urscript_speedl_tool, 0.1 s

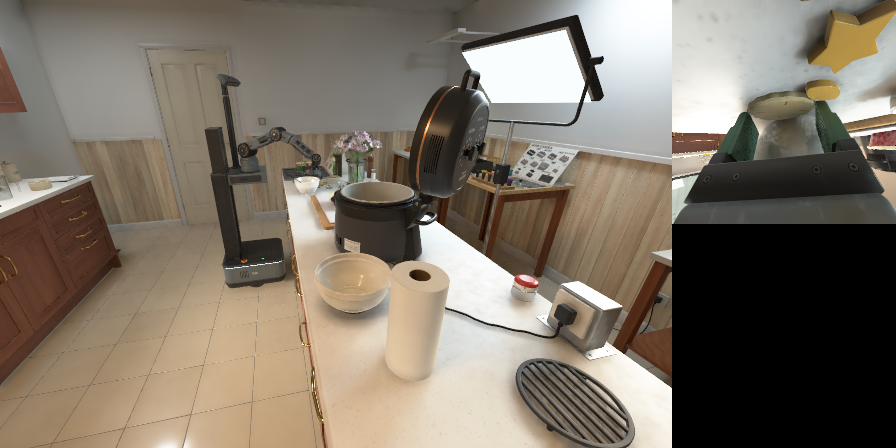R -177 523 1904, -17 83 -54, 95 -1 -31, 71. Base. Camera 545, 0 40 92, 100 1 0

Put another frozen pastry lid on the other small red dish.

speedl(in_tool([0.000, 0.000, 0.000, 0.00, 0.00, 0.00]), a=5)
rq_move(70)
set_base([0.000, 0.000, 0.00])
